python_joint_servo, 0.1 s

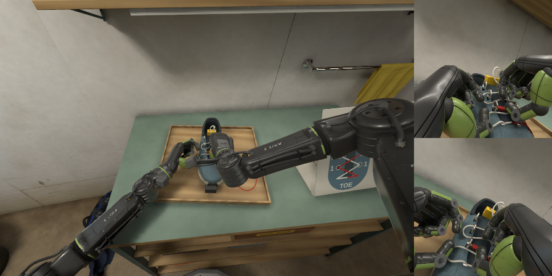R joints 92 20 -121 112 12 -73 125, 522 -5 92, 41 19 -89, 91 -1 42, 4, tips 18 33 106, 18 62 108, 7 43 74, -10 40 65, -21 39 60. L joints 13 28 -36 100 -47 1 128, 516 34 86, 37 -87 -33, -83 -15 -54, 2, tips 17 -34 106, 18 -60 108, 6 -43 74, -10 -40 66, -21 -39 59. Torso joints 383. Base. Camera 104 2 575, 71 1 -71, 2 -100 0
right.servo_j([1.612, 0.352, -2.111, 1.957, 0.212, -1.271, 2.186])
right.gripper.move(0.004)
right.move_thumb(0.018, 0.033, 0.106)
right.move_index(0.018, 0.062, 0.108)
right.move_middle(0.007, 0.043, 0.074)
right.move_ring(-0.010, 0.040, 0.065)
right.move_little(-0.021, 0.039, 0.060)
left.servo_j([0.222, 0.493, -0.627, 1.740, -0.819, 0.017, 2.236])
left.gripper.move(0.002)
left.move_thumb(0.017, -0.034, 0.106)
left.move_index(0.018, -0.060, 0.108)
left.move_middle(0.006, -0.043, 0.074)
left.move_ring(-0.010, -0.040, 0.066)
left.move_little(-0.021, -0.039, 0.059)
torso.move(0.383)
base.move(0.000, 0.000, 0.000)

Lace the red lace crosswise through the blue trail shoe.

right.servo_j([1.596, 0.301, -2.091, 1.946, 0.263, -1.396, 2.189])
right.move_index(0.018, 0.061, 0.108)
right.move_ring(-0.010, 0.040, 0.066)
left.move_thumb(0.017, -0.034, 0.107)
left.move_middle(0.006, -0.043, 0.075)
left.move_ring(-0.010, -0.040, 0.067)
